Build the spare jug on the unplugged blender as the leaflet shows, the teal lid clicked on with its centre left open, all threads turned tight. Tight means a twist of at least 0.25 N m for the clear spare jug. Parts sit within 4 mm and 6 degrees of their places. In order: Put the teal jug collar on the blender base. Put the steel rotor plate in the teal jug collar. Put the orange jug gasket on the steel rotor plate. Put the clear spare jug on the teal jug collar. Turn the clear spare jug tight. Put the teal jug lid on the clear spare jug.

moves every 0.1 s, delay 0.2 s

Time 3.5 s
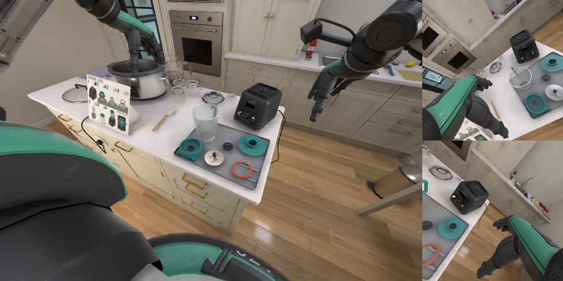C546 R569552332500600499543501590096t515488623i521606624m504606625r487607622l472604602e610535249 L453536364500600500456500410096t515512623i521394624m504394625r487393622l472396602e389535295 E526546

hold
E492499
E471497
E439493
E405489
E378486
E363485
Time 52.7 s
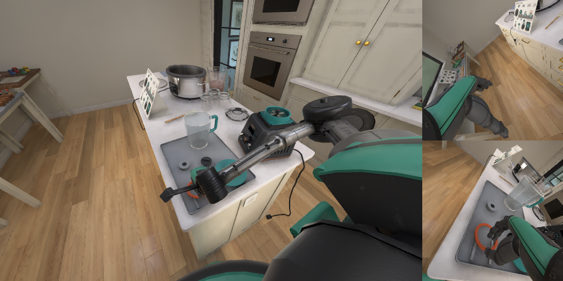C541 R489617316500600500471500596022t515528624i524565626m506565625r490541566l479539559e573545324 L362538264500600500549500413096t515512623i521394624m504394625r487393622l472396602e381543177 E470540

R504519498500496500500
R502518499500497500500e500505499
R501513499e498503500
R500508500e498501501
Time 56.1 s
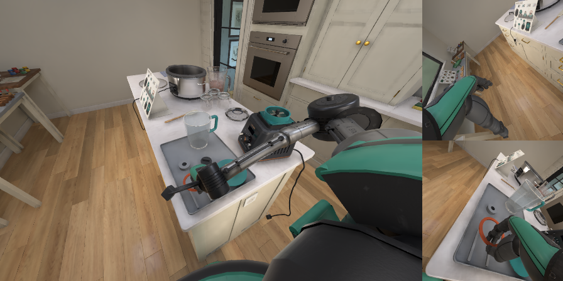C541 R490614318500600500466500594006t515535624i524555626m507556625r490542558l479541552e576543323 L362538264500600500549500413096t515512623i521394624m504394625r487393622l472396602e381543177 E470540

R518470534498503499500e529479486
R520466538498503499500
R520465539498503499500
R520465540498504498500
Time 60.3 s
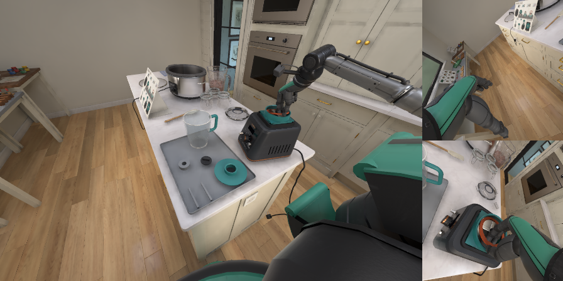C541 R574572378508598482495519598006t515535624i524555626m507556625r490542558l479541552e611534289 L362537264500600500549500413096t515512623i521394624m504394625r487393622l472396602e381542177 E470540

Rt500499500i500502500m500502500
Rt500498500i500503500m500503500
Rt500498500i500503500m500504500
Rt500495500i500508499m500509500r500500502l500499502
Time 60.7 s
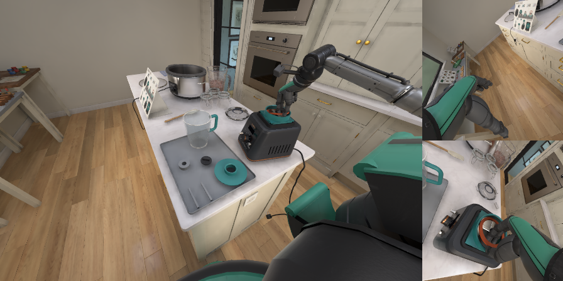C541 R574572378508598482495518598010t514532624i524557626m507557625r490542558l479541552e612534289 L362537264500600500549500413096t515512623i521394624m504394625r487393622l472396602e381542177 E470540

Rt501497500m500509500l500499503
Rt501499500m500509501r501497504
Ri499502500r500497504
R499495501t500499500i499502500m500506501r500498503l500500502
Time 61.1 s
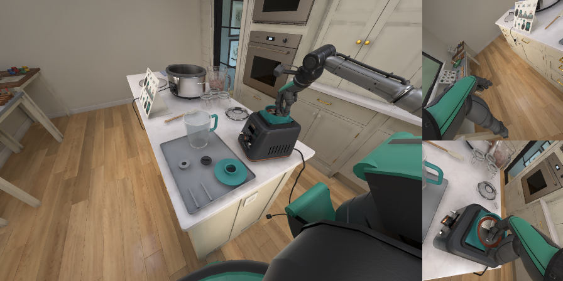C541 R574572378508598482495518598020t515529624i524564625m506564624r490541560l478540555e612534289 L362537264500600500549500413096t515512623i521394624m504394625r487393622l472396602e381542177 E470540

R499486501t500499500m500505501r500500502
R499479501t500494500i500506500m500508500r500500502l500500502
R500475500t500489500i500511500m500508500
R500478499t500485500i500515500m500511500r500501501l500500502
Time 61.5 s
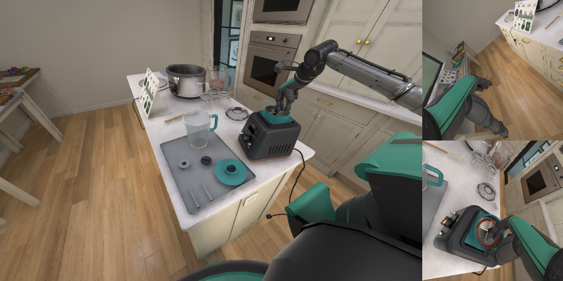C541 R574567379508598482495518598026t515527624i523566625m506571625r490539564l478540557e611534290 L362537264500600500549500413096t515512623i521394624m504394625r487393622l472396602e381542177 E470540

R500485499t500483500i500517500m500513500r500501501
R500492500t500485500i500515500m500513500r500501501l501500501
hold
Rl501499501
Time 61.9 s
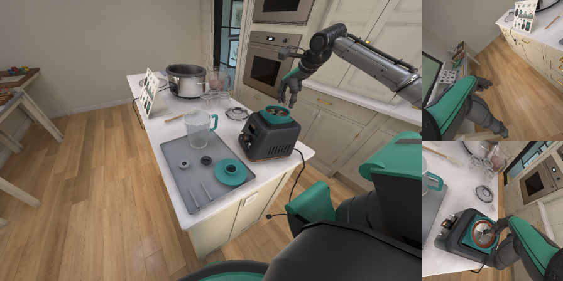C541 R574560379508598482495518598063t515508625i523586625m506586625r490540566l478540559e610533292 L362537264500600500549500413096t515512623i521394624m504394625r487393622l472396602e381542177 E470540

hold
hold
hold
R488499502501496500500
R475499504501491501500
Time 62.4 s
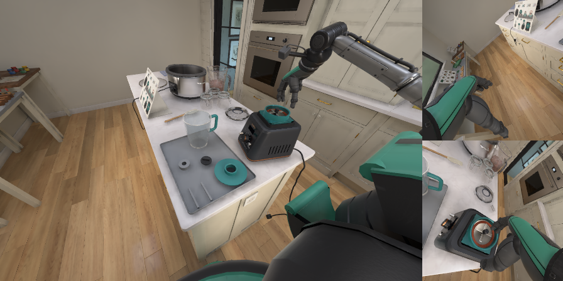C541 R574560379508598482495518598072t515504624i523590625m506590625r490540566l479539560e610533292 L362537264500600500549500413096t515512623i521394624m504394625r487393622l472396602e381542177 E470540

R460498507501486502500
R450498509502482503500
R444498509502480503500
R444499509502480503500
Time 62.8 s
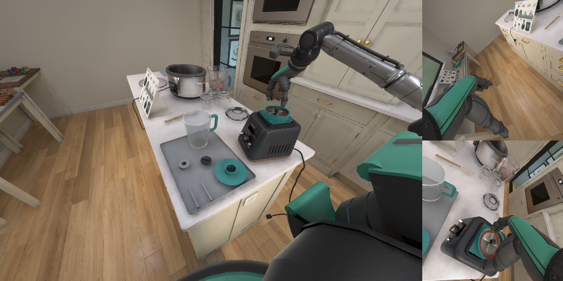C541 R559559381509599486476516596072t515504624i523590625m506590625r490540566l479539560e606532298 L362537264500600500549500413096t515512623i521394624m504394625r487393622l472396602e381542177 E470540

R444501509502480504500
R445503509502479504500
R445507509502479504500
R445511509503480503500e474496521
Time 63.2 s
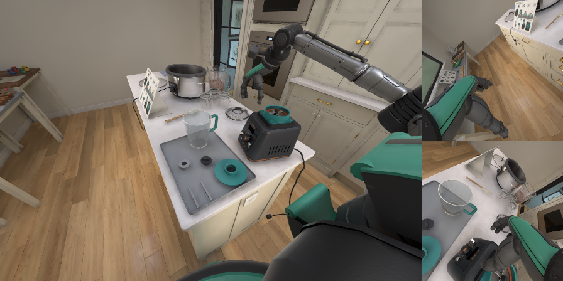C541 R535560385508599491447512584072t515504624i523590625m506590625r490540566l479539560e598530308 L362537264500600500549500413096t515512623i521394624m504394625r487393622l472396602e381542177 E470540

R446515509503480503500e473498521
R447516509503479504500e472501521
R448520509502480504500e469504520
R448521509502480504500
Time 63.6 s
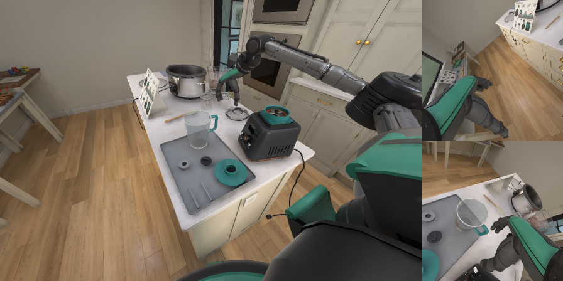C541 R512566389506600496424507564072t515503624i523590625m506590625r490540566l479539560e586530318 L362538264500600500549500413096t515512623i521394624m504394625r487393622l472396602e381542177 E470540

R450522509502480503500
R454522508502482503500
R467524506502487503500
R482524503502493502500
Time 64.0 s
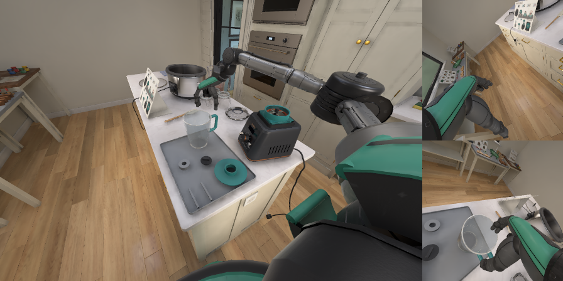C541 R490575393502600499409502540072t515503624i523590625m506590625r490540566l479539560e570533326 L362537264500600500549500413096t515512623i521394624m504394625r487393622l472396602e381542177 E470540

R494519502501497501500
R499512501
R501506500
hold
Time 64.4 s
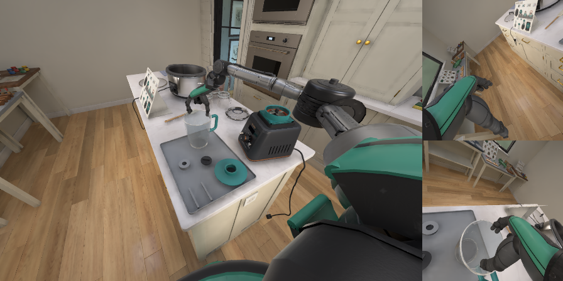C541 R485583394500600500406500534072t515503624i523590625m506590625r490540566l479539560e565537327 L362537264500600500549500413096t515512623i521394624m504394625r487393622l472396602e381542177 E470540

hold
hold
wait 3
R499507500
R498515500
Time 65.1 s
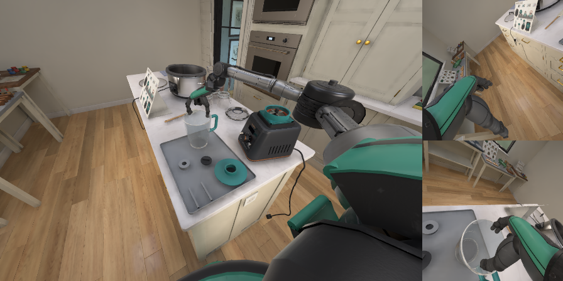C541 R485583394500600500406500534072t515503624i523590625m506590625r490540566l479539560e565537327 L362537264500600500549500413096t515512623i521394624m504394625r487393622l472396602e381542177 E470540

R498519500
R499519500
R499520499e499504500
R499518500
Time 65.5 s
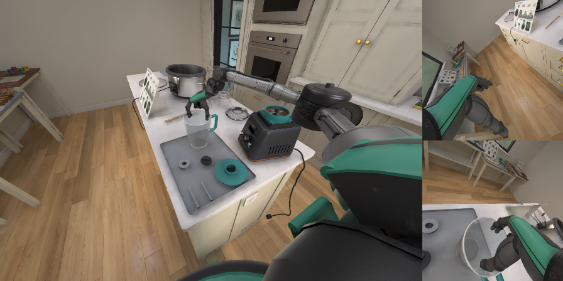C541 R485589394500600500406500534072t515503624i523590625m506590625r490540566l479539560e565540327 L362537264500600500549500413096t515512623i521394624m504394625r487393622l472396602e381542177 E470540

R500512500
R501508500
hold
R500501500
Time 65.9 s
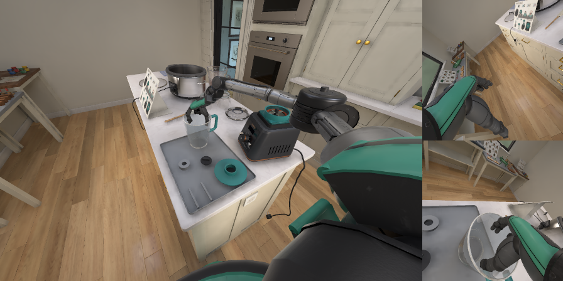C541 R484596394500600500406500534072t515503624i523590625m506590625r490540566l479539560e564541327 L362537264500600500549500413096t515512623i521394624m504394625r487393622l472396602e381542177 E470540

hold
hold
R500500500t500494500i500505500m500506500
R500501500t500489500i500511500m500511500
R500500500t500486499i500514499m500515500
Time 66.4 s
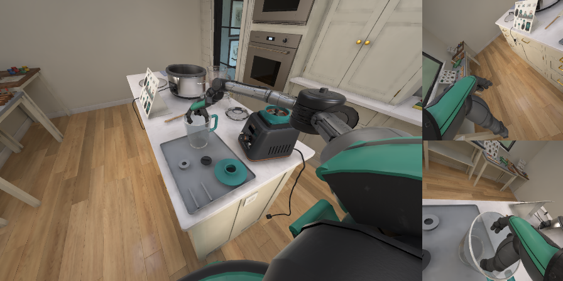C541 R484597394500600500406500534074t515502625i523592625m506592625r490540566l479539560e564541327 L362537264500600500549500413096t515512623i521394624m504394625r487393622l472396602e381542177 E470540

R500498500t500490498
R500497500t501488497m500512499
R500496500t501485496m500512498
R500493500t501483495m500513497
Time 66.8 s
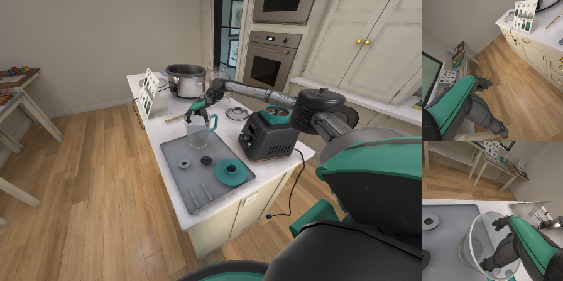C541 R484597394500600500406500534089t514498625i524606624m507599627r490540566l479539560e564541327 L362537264500600500549500413096t515512623i521394624m504394625r487393622l472396602e381542177 E470540

R500490499t501481494m499515497
R500482499t501479493m499516496
R501475498500501500500t502478492m499517495
R503467494500504500500t502476491m499519495
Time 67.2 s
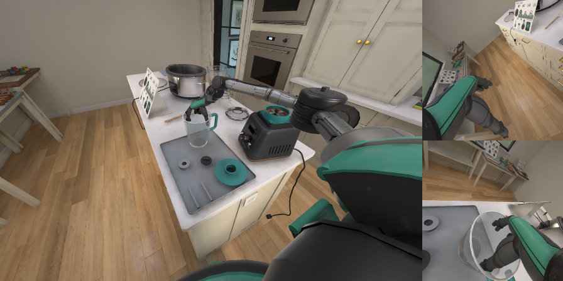C541 R485593394500600500406500534089t514498625i524605624m506599627r490540566l479539560e565540327 L362537264500600500549500413096t515512623i521394624m504394625r487393622l472396602e381542177 E470540

R507462489500506500500t503475490m499521494
R512458482500510500500t500474491m499522494
R515457476500514500500t499474490i500502499m500524493e531481488
R517458474500516500500t504473489m500525492e531481486
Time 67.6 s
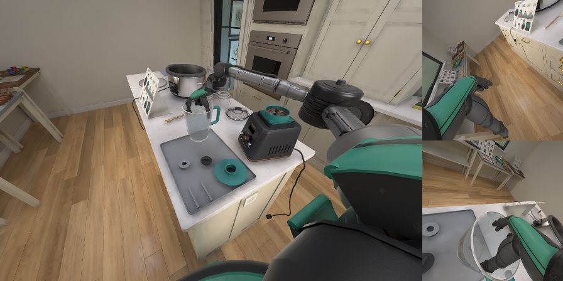C541 R487578390500600500409500543089t514497625i523605625m506598627r490540566l479539560e572535325 L362537264500600500549500413096t515512623i521394624m504394625r487393622l472396602e381542177 E470540

R517458473500517500500t506472488i501502499m499527492
R517459473499517500500t506470487m499527491
R517459474499517500500t504468486m499528491
R521459476499517500500t503466485i500501500m499530490
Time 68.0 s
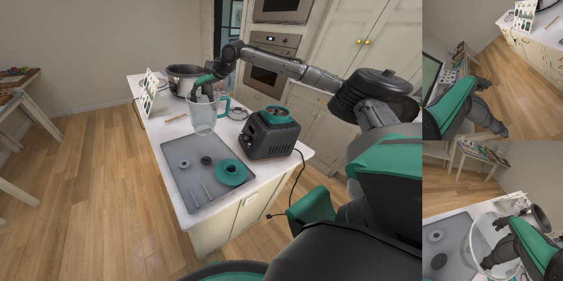C541 R494561379500600501423499563089t515498626i524606624m506599627r490540566l479539560e584528319 L362537264500600500549500413096t515512623i521394624m504394625r487393622l472396602e381542177 E470540

R525460478499518500500t504464483m499531489
R532464484499519500500t504462482i500501499m499532488
R539468490500520499500t504460481m499532488
R544475497499520499500t504460481m498533487
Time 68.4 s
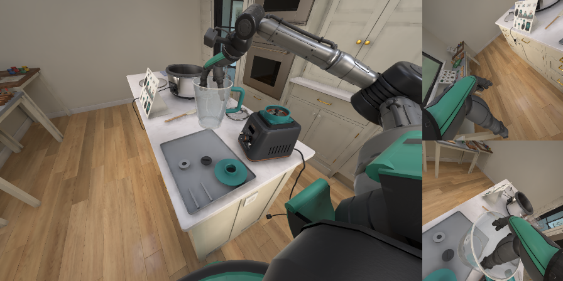C541 R505545370499600500442499582089t515499626i524606624m507600627r490540566l479539560e591525313 L362537264500600500549500413096t515512623i521394624m504394625r487393622l472396602e381542177 E470540

R547482504499519499500i500500501
R549488510499518500500t504460480i499498501
R550491513500517500500t504459480i499499501
R550493514500517499500m498534486
